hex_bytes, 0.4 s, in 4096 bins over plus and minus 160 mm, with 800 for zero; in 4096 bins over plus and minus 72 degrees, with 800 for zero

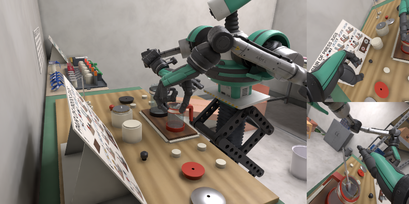R 121 291 805, 29 89 -36, 54 -47 -70, 29, tips 58 103 74, 26 141 100, 4 153 102, -18 145 98, -40 123 85. L 60 242 582, 0 100 0, 96 0 -29, 30, tips 15 -24 124, 24 -69 125, 6 -69 125, -10 -40 66, -21 -39 60. Base. Camera 466, 0 36 93, 100 -1 0

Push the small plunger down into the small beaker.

87487B70885D83C860B457F77FA80C800800800800800800800800800800800800800800800800800800AF3800800800800800800800800800800800800800800800800800800
